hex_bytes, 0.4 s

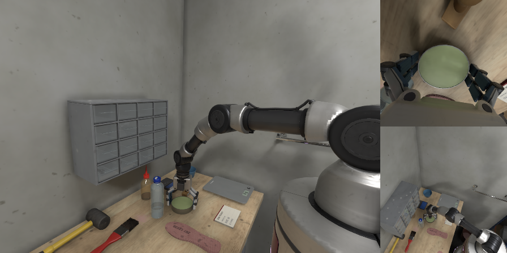R -23 562 795, 0 100 0, 98 0 -20, 117. Camera 575, 1 19 98, 100 -3 0

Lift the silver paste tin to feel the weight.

8008008008008008002D6
